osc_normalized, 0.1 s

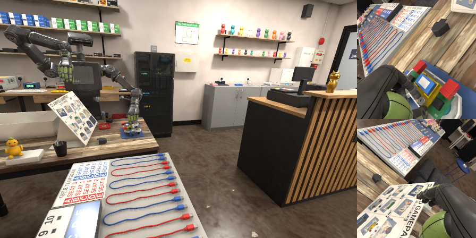R 423 -44 1107, 0 0 -100, 100 0 0, 96, tips 15 -12 123, 21 106 124, 4 106 125, -13 107 122, -28 104 102. L 564 314 804, -1 1 -100, -92 39 1, 6, tips 18 -33 123, 16 -62 124, 7 -44 70, -10 -40 62, -21 -39 56. Base. Camera 1747 138 1244, -86 40 -32, 41 91 4

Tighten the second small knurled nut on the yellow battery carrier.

[0.000, 0.000, 0.000, 0.000, 0.000, 0.000, -1.00, 0.000, 0.000, 0.000, 0.000, 0.000, 0.000, 0.000, 0.000, 0.000, 0.000, 0.000, 0.000, 0.000, 0.000, 0.000, -0.005, -0.006, 0.002, -0.002, 0.002, 0.293, 0.87, -0.010, -0.007, 0.000, 0.000, 0.000, 0.000, 0.000, 0.003, 0.012, 0.000, 0.000, 0.012, -0.001, 0.000, 0.009, 0.000, 0.000, 0.000]
